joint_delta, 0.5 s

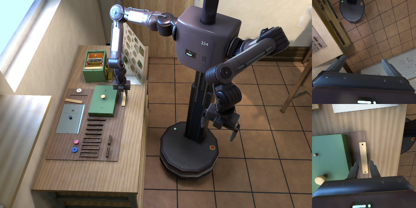R joints 76 88 -127 106 -40 -13 73, 269 -437 922, 0 0 -100, -50 87 0, 32. L joints 145 23 -146 73 -84 54 117, 545 286 1404, 0 0 -100, 0 100 0, 110. Torso joints 938. Base. Camera 1151 385 2266, -54 -34 -77, -53 85 -1

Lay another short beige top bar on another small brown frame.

R431438504443567513506500 L499501501501501499501500 B500500500
